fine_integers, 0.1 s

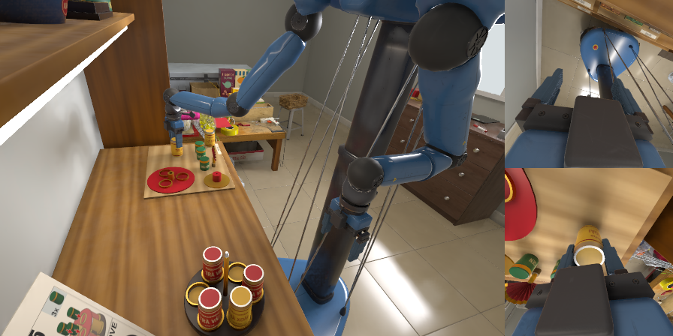R 422 -611 78, 0 0 -100, 25 -97 0, 49. L 166 216 131, 0 0 -100, 0 -100 0, 94. Base. Camera 629 516 645, -42 -74 -53, -89 45 8
42175,-61093,7838,31161,3971,-14,4942,16556,21575,13073,31414,34,6,9400,0,0,0

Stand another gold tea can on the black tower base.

42052,-59796,9139,31112,4311,-9,3746,16550,21594,13096,31413,34,8,9400,9,11,2
